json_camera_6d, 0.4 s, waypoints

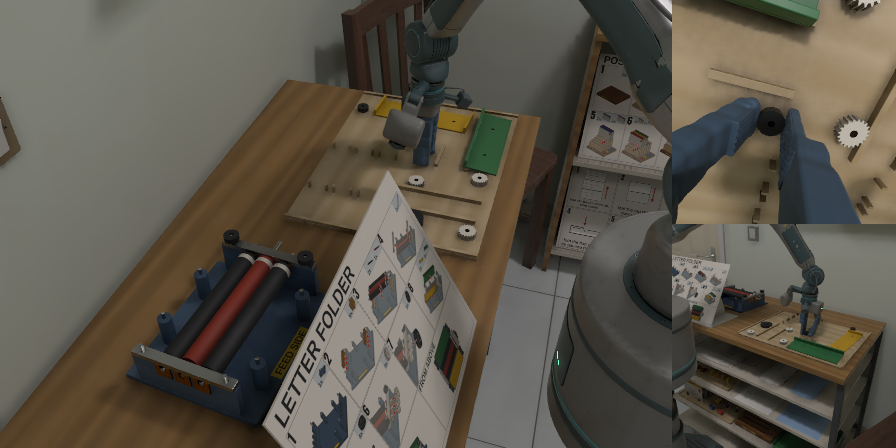R 174 -134 1366, 1 80 60, -36 56 -74, 25. Base. Camera 816, -3 -76 -65
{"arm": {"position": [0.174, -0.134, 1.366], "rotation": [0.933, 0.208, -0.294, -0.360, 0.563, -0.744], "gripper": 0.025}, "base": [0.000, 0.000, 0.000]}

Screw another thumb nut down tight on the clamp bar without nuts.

{"arm": {"position": [0.165, -0.180, 1.318], "rotation": [0.975, 0.124, -0.185, -0.222, 0.594, -0.773], "gripper": 0.012}, "base": [0.000, 0.000, 0.000]}
